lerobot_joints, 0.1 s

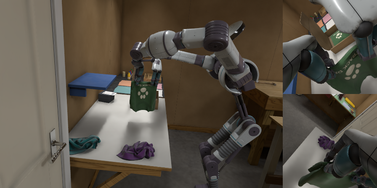R joints 122 20 -83 102 98 -61 -9, 617 204 1153, 10 0 -100, 0 100 0, 2, tips 22 41 154, 32 63 155, 5 65 155. L joints -19 139 37 93 -20 53 101, 737 207 1154, 10 0 -100, 0 100 0, 2, tips 22 -41 154, 33 -63 155, 6 -65 155. Torso joints 451. Base. Camera 640 1526 1509, 5 -95 -32, -99 -7 7
{"right_j1.pos": 122.5, "right_j2.pos": 19.9, "right_j3.pos": -82.6, "right_j4.pos": 101.9, "right_j5.pos": 97.7, "right_j6.pos": -60.7, "right_j7.pos": -8.8, "right_grip.pos": 2, "right_thumb_x.pos": 21.6, "right_thumb_y.pos": 41.3, "right_thumb_z.pos": 153.9, "right_index_x.pos": 32.2, "right_index_y.pos": 63.3, "right_index_z.pos": 154.9, "right_middle_x.pos": 4.7, "right_middle_y.pos": 64.7, "right_middle_z.pos": 154.9, "left_j1.pos": -19.0, "left_j2.pos": 138.5, "left_j3.pos": 36.8, "left_j4.pos": 92.7, "left_j5.pos": -20.2, "left_j6.pos": 52.9, "left_j7.pos": 100.9, "left_grip.pos": 2, "left_thumb_x.pos": 21.9, "left_thumb_y.pos": -41.4, "left_thumb_z.pos": 154.3, "left_index_x.pos": 32.8, "left_index_y.pos": -62.6, "left_index_z.pos": 155.1, "left_middle_x.pos": 5.5, "left_middle_y.pos": -65.0, "left_middle_z.pos": 154.6, "t1.pos": 450.7, "forward.pos": 0.0, "left.pos": 0.0, "turn_left.pos": 0.0}

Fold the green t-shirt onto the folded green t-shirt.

{"right_j1.pos": 123.0, "right_j2.pos": 20.0, "right_j3.pos": -82.1, "right_j4.pos": 102.1, "right_j5.pos": 97.8, "right_j6.pos": -61.1, "right_j7.pos": -8.6, "right_grip.pos": 0, "right_thumb_x.pos": 24.6, "right_thumb_y.pos": 75.3, "right_thumb_z.pos": 140.9, "right_index_x.pos": 28.2, "right_index_y.pos": 42.3, "right_index_z.pos": 145.9, "right_middle_x.pos": 6.3, "right_middle_y.pos": 53.8, "right_middle_z.pos": 149.5, "left_j1.pos": -18.2, "left_j2.pos": 138.5, "left_j3.pos": 36.8, "left_j4.pos": 92.9, "left_j5.pos": -20.2, "left_j6.pos": 52.9, "left_j7.pos": 101.0, "left_grip.pos": 0, "left_thumb_x.pos": 25.1, "left_thumb_y.pos": -76.7, "left_thumb_z.pos": 140.4, "left_index_x.pos": 27.9, "left_index_y.pos": -41.5, "left_index_z.pos": 145.5, "left_middle_x.pos": 6.5, "left_middle_y.pos": -55.2, "left_middle_z.pos": 149.8, "t1.pos": 450.8, "forward.pos": -0.1, "left.pos": -0.1, "turn_left.pos": 0.0}
